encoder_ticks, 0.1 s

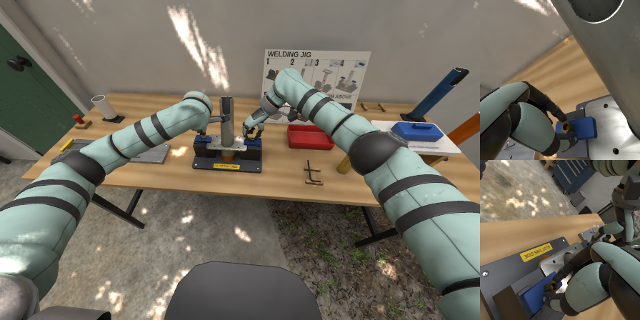R joints 82 22 -53 48 132 -97 -43, 571 1 925, 0 1 -100, -31 95 1, 7, tips 13 25 104, 13 53 105, 5 36 62. L joints 63 44 -48 101 76 -125 128, 571 184 926, 1 -1 -100, -86 -51 0, 9, tips 13 -25 104, 13 -55 105, 5 -37 62. Torso joints 235. Base. Head 5 45. Camera 146 7 1351, 60 6 -79, 8 -100 -1
2979,2296,1443,2594,3553,946,1561,7,13,25,104,13,53,105,5,36,62,2766,2545,1503,3195,2916,626,3506,9,13,-25,104,13,-55,105,5,-37,62,235,0,0,2048,2100,2557

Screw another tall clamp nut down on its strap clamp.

2987,2285,1444,2570,3565,920,1544,0,13,31,102,14,47,103,5,36,61,2773,2539,1499,3189,2933,595,3542,5,13,-29,103,14,-52,104,5,-36,61,235,0,0,2048,2099,2558
